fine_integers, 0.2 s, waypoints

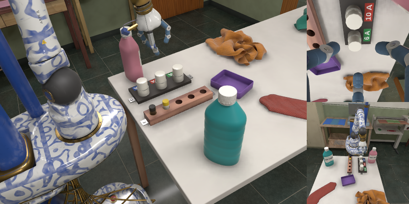R 428 91 207, 23 6 -97, 51 85 17, 60, tips 0 -38 147, 33 19 147, -32 19 146. Base. Camera 60 -683 669, 29 70 -65, 88 -47 -11
42797,9088,20691,8005,28192,1768,5989,0,-3840,14675,3281,1851,14667,-3245,1929,14639,0,0,0

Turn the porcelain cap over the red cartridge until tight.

done
